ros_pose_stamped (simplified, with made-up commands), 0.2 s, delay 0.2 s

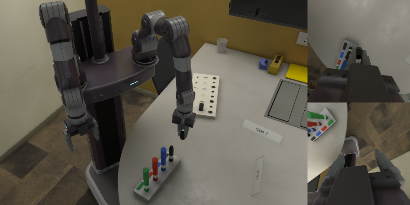R 342 -263 318, 0 0 -100, 0 -100 0, 94. L 411 171 170, 0 1 -100, 80 60 1, 18. Base. Camera 1148 -443 1184, -64 40 -65, 54 84 -1
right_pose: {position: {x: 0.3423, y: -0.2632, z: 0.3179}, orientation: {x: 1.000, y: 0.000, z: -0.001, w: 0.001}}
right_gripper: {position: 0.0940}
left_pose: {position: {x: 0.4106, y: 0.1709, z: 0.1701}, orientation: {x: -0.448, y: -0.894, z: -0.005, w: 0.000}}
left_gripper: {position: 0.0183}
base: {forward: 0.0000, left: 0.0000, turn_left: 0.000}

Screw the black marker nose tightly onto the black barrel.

right_pose: {position: {x: 0.3420, y: -0.2636, z: 0.3178}, orientation: {x: 1.000, y: 0.000, z: -0.001, w: 0.001}}
left_pose: {position: {x: 0.4186, y: 0.1039, z: 0.1748}, orientation: {x: -0.282, y: -0.959, z: -0.001, w: -0.003}}
left_gripper: {position: 0.0000}
base: {forward: 0.0000, left: 0.0001, turn_left: 0.000}
